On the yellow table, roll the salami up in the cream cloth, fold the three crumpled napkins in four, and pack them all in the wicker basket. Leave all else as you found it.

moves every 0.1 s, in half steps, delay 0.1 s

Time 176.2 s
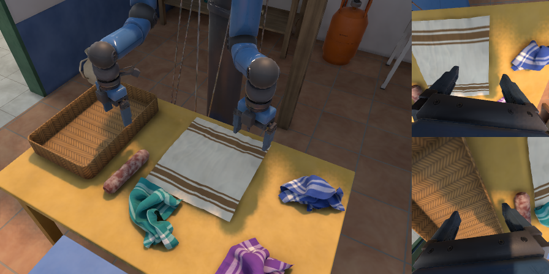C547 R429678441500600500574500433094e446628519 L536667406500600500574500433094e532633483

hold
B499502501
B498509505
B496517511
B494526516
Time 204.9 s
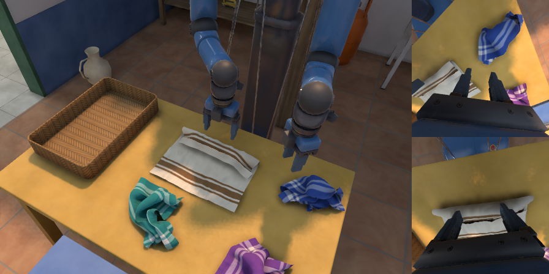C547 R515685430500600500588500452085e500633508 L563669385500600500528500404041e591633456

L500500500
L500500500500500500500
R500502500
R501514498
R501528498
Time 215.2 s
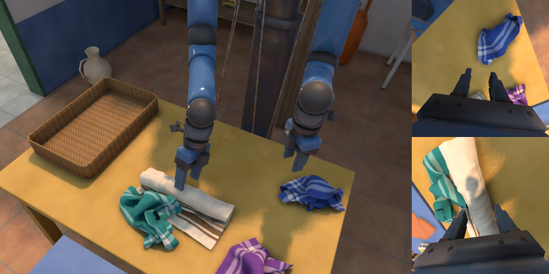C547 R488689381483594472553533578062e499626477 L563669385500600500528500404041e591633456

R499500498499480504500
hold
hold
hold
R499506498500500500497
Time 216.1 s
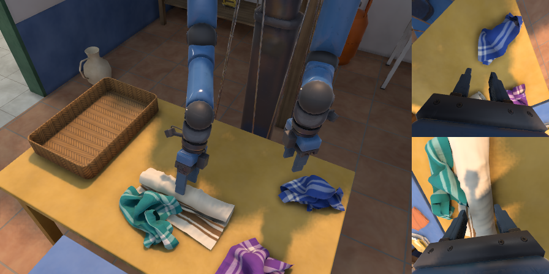C547 R487693380484594470545534583059e498625476 L563669385500600500528500404041e591633456

R494526490
R496524493498502499500
R497518495
R499508498
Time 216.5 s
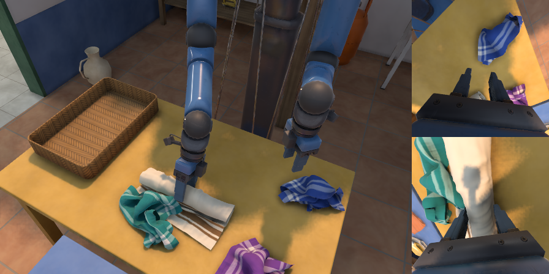C547 R486699378484594470545534582059e498623473 L563669385500600500528500404041e591633456

hold
hold
hold
R500500500500500500496
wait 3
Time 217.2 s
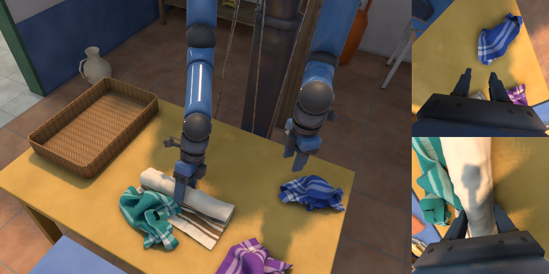C547 R486699378484594470546534582059e498623472 L563669385500600500528500404041e591633456

R500498500500498500496
R500500500500500500496
R499500502500500500496
R502500501500500500496
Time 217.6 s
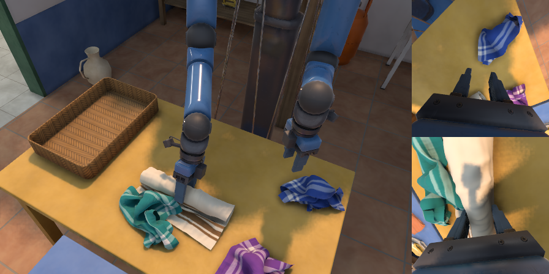C547 R486699377484594470545534582050e498623473 L563669385500600500528500404041e591633456

R500500500
hold
R500500500500500500496
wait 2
R507498512502500499500
R516496527507500498500
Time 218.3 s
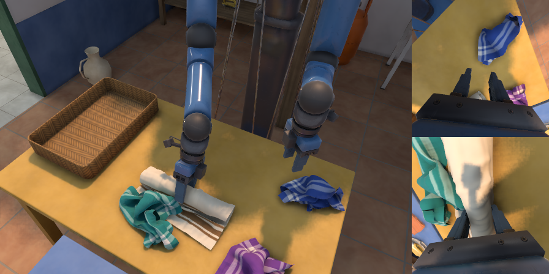C547 R486699378484594470545534582050e498624473 L563669385500600500528500404041e591633456

R518496534512500495500
R519498536515500491506
R519500536517498490506
R519500536520498489500
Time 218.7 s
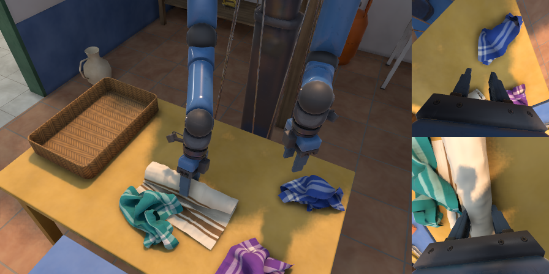C547 R490699385488597479547524585047e499625476 L563669385500600500528500404041e591633456

R519498536521500489500
R521498537521502489500
R521498537521500489500
R519496536521500489500
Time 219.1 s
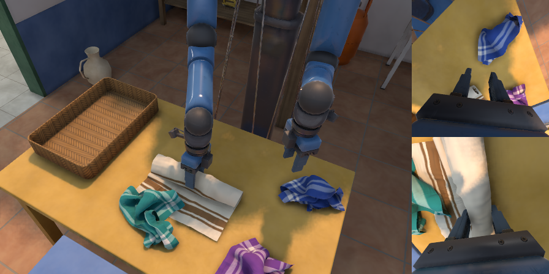C547 R495699393497600495548506588047e498624475 L563669385500600500528500404041e591633456

R519496536522500487500
R519496536522500487500
R517496536520500489500
R519496536520500489500
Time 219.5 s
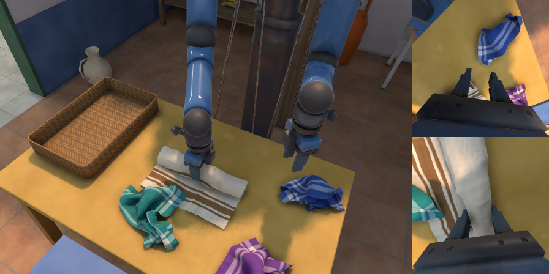C547 R499699402506599512547487587047e498623473 L563669385500600500528500404041e591633456

R521498539519500491500
R521500539517500492500
R519502536515500491500
R517502529515500491500
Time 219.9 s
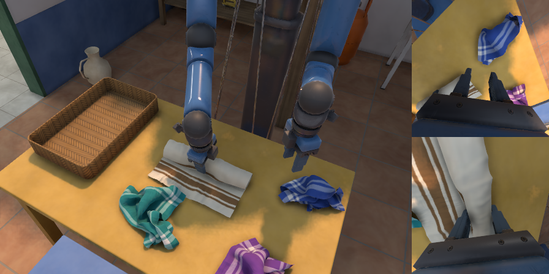C547 R504699410513596525546472584047e498623473 L563669385500600500528500404041e591633456

R509502519510500494500
hold
hold
hold
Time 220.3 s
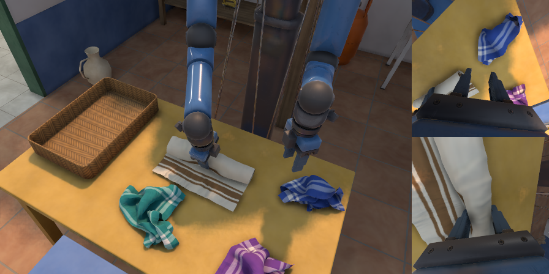C547 R505699413516594530545466583047e498623473 L563669385500600500528500404041e591633456

R499500502502500501500
R499502502502500501511
R500500500
hold
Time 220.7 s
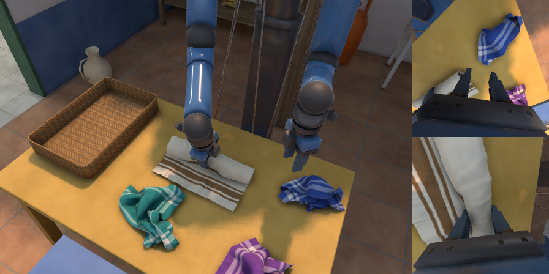C547 R505698413516594530545466582055e498623472 L563669385500600500528500404041e591633456

hold
hold
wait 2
R493464488495504503503
R488432476493508504506
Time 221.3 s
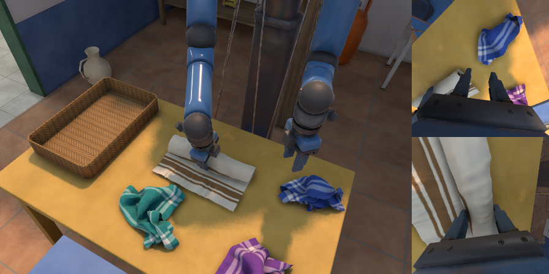C547 R505698413516594530545466582058e498623473 L563669385500600500528500404041e591633456

R491444481494516507500
R496470493496524509510
R502486501495530511500
R505494505497534512503
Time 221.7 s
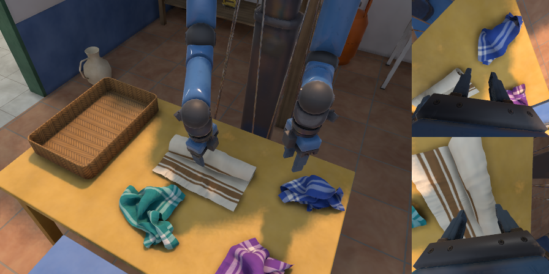C547 R503687409514596523559473576068e498625476 L563669385500600500528500404041e591633456

R504496507497536510500
R504496509497536510503
R506496510497536512500
R506498510497536512504
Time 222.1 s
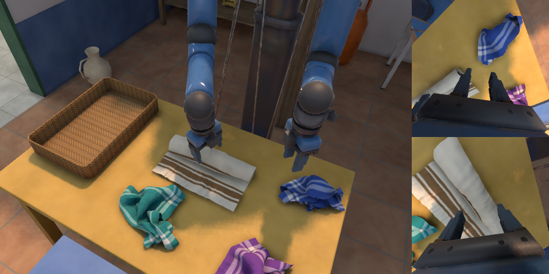C547 R504686411511598517579481558074e499627481 L563669385500600500528500404041e591633456

R504498509496536509500
R504498509496536509500
R502500507497536510500
R503500505498536508503
